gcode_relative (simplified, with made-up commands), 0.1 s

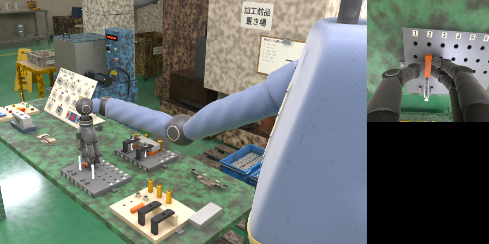R 1014 -336 35, -1 0 -100, -95 31 1, 11, tips 0 -17 176, 15 16 178, -15 16 178. Base. Camera 48 773 825, 38 -84 -38, -90 -43 4

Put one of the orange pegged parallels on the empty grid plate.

G91 G1 X0.4 Y-0.2 Z-0.5 A0.0 B0.0 C0.0 S0.0
